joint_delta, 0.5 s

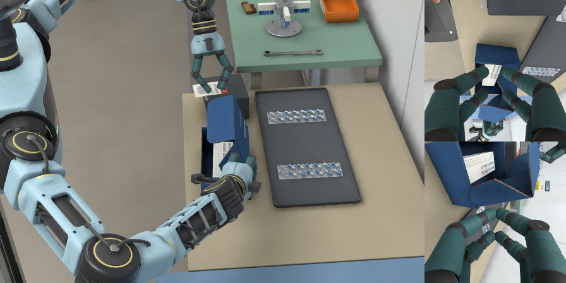R joints 67 68 -86 111 128 -21 -59, 511 -114 941, 41 81 -42, 19 38 91, 0, tips 18 -5 131, 19 8 131, -19 6 130, -19 -7 130. L joints 113 55 -122 94 -51 61 22, 510 195 962, 3 -49 -87, 100 -4 5, 16, tips 19 16 131, 19 -16 131, -19 -18 131, -19 18 131. Torso joints 669. Base. Camera 227 -1233 1961, 15 76 -63, 98 -21 -3

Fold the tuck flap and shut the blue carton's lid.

R529512458542460539550500t500502499i500497498m500496499r500504499 L397444533360588503406484t500491500i500511500m500509500r500491500 B500500500
